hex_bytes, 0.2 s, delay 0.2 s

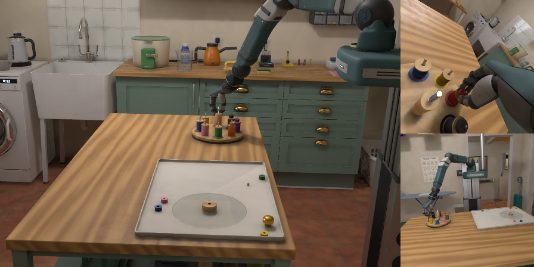R 87 527 1945, 0 100 0, -66 0 75, 13, tips 14 30 124, 24 57 125, 6 59 125. Base. Camera 1469, 1 31 95, 100 -2 0

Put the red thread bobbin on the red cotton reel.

800800800800800800BAC7FE7BE80480185F802801857804800800800
